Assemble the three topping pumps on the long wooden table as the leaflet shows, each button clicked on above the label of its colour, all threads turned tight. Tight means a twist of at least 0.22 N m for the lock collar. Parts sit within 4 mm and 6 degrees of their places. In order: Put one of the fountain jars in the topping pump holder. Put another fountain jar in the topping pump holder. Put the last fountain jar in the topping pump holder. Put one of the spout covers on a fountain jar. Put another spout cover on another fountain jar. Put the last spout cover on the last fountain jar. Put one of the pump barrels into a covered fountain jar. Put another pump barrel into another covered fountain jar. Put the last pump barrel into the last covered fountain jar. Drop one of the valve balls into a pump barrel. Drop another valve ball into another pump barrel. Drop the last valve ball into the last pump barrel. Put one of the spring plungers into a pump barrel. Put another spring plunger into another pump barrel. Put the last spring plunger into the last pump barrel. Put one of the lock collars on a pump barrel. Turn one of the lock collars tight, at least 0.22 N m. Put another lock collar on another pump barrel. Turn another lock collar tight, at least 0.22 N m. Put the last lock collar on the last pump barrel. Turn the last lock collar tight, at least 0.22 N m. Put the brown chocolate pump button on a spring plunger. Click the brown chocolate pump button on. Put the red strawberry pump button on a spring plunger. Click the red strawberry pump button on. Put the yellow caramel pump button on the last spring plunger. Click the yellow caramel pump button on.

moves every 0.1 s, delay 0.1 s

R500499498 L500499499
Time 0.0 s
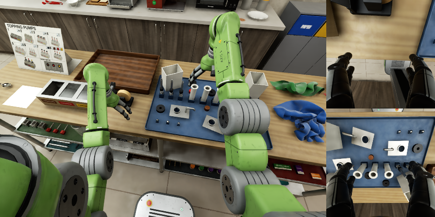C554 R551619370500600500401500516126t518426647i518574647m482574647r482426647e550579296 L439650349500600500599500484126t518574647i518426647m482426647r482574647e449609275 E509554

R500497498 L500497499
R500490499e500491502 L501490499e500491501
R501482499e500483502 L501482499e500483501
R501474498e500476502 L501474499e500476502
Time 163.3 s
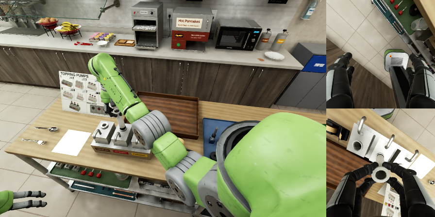C545 R443630370500600500407500464007t519488645i518511645m482512645r482489645e492591314 L372655271500600500582500557126t518574647i518426647m482426647r482574647e431616225 E465545

hold
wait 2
R502499500
R503499500
R503499500
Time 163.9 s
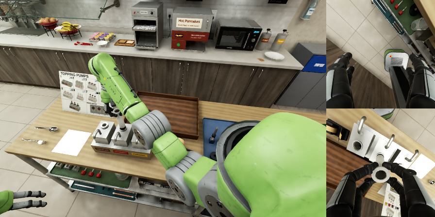C545 R444630370500600500407500464007t519488645i518511645m482512645r482489645e492591314 L372655271500600500582500557126t518574647i518426647m482426647r482574647e431616225 E465545

hold
hold
R502506499500500501500
R503513499501500503500
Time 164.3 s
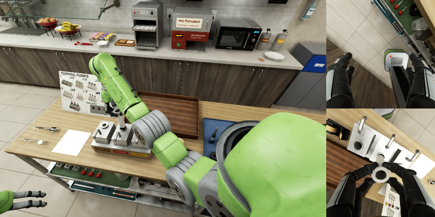C545 R444631370499600500407499464007t519488645i518511645m482512645r482489645e492592314 L372655271500600500582500557126t518574647i518426647m482426647r482574647e431616225 E465545

R503517499
R502518499
R502526499
R501533499
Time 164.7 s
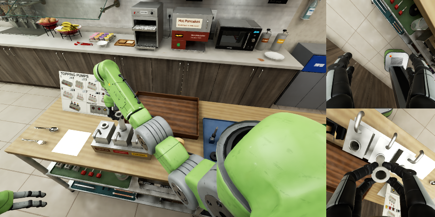C545 R444639370497600501407498464007t519488645i518511645m482512645r482489645e493600313 L372655271500600500582500557126t518574647i518426647m482426647r482574647e431616225 E465545

R501536499
R501536499m500493497r500506498
R502531499
R502526499
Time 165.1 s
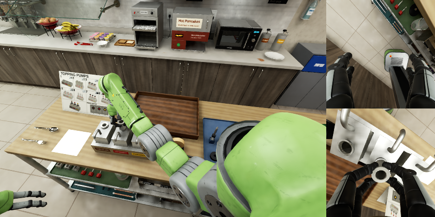C545 R444654370498600501407498464007t519488645i518511645m482512645r482488645e494609312 L372655271500600500582500557126t518574647i518426647m482426647r482574647e431616225 E465545

R502517499
R501509499
R501503499
hold
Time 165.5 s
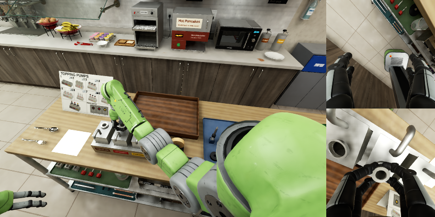C545 R444659370497600501407498464007t519488645i518511645m482512645r482488645e494612312 L372655271500600500582500557126t518574647i518426647m482426647r482574647e431616225 E465545

hold
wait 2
Rt500501500i500498500m500496499r500503499
Rt500500501i500499500m500499500r500501500
Rt500499500i500501500m500501500r500499500
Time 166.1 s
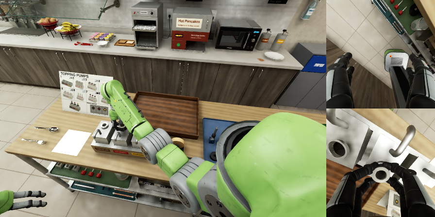C545 R444659371497600501407498464008t519488645i518512645m482512646r482488645e494612312 L372655271500600500582500557126t518574647i518426647m482426647r482574647e430616226 E465545

Rt500498500i500502500m500501500r500498500
Rt500497500i500502500m500502500r500497500
Rt500496501i500503500m500503500r500497500
Rt500488501i500511500m500512500r500489500
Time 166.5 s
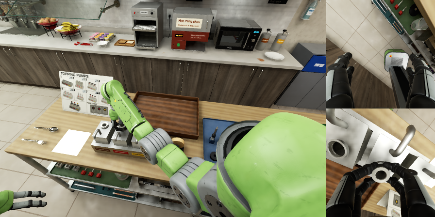C545 R444659370497600501407498464011t519487645i518514645m482514646r482486645e495612312 L372655271500600500582500557126t518574647i518426647m482426647r482574647e431616225 E465545

Rt500483502i500516501m500516500r500485501
R502501499i500513501m500516500r500485501
Rt500495501m500507501r500493501
Rt500501500i500501501m500500501r500499501
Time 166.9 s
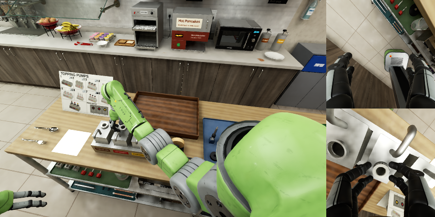C545 R444659370497600501407498464041t519471647i518528646m482530646r482471646e495612311 L372655271500600500582500557126t518574647i518426647m482426647r482574647e431616225 E465545

hold
Rm500497500r500502500
hold
R505493500
R511483503500502500500
